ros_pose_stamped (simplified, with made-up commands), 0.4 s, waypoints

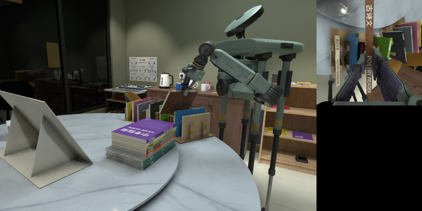R 602 67 231, 17 -46 -87, 13 -87 48, 13. Base. Camera 1203 956 379, -44 -88 -21, -90 45 1
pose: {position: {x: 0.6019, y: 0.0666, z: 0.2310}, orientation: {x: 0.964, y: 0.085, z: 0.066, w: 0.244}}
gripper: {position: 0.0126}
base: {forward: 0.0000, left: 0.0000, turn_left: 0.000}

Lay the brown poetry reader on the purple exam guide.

pose: {position: {x: 0.6656, y: 0.1606, z: 0.2306}, orientation: {x: 0.880, y: 0.141, z: 0.122, w: 0.437}}
gripper: {position: 0.0000}
base: {forward: 0.0000, left: 0.0002, turn_left: 0.000}
